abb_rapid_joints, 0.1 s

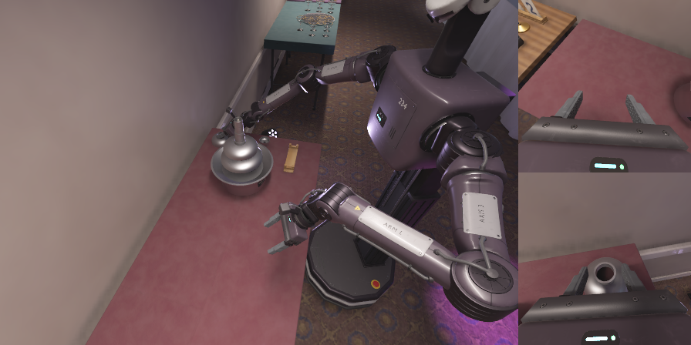R joints 57 41 -101 36 -3 -14 -65, 691 -538 64, 70 -35 -62, -45 -89 0, 62. L joints 80 66 -96 123 -48 -44 -49, 527 221 257, 67 0 -74, 0 -100 0, 80. Torso joints 818. Base. Camera 591 591 984, -6 -66 -75, -99 11 -2
T_ROB_R: MoveAbsJ [56.7,41.2,-100.6,35.9,-3.5,-14.4,-64.6], vmax, fine, tool0;
T_ROB_R: g_MoveTo 61.6;
T_ROB_L: MoveAbsJ [80.4,65.7,-96.5,123.0,-47.8,-44.1,-49.0], vmax, fine, tool0;
T_ROB_L: g_MoveTo 80.2;
Set_torso [817.7];
Set_base [0.0,0.0,0.0];

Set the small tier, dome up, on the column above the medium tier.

T_ROB_R: MoveAbsJ [55.3,37.5,-100.4,29.2,-2.8,-11.6,-64.4], vmax, fine, tool0;
T_ROB_L: MoveAbsJ [80.4,65.7,-96.5,123.1,-47.8,-44.1,-49.0], vmax, fine, tool0;
Set_base [0.0,0.2,0.0];
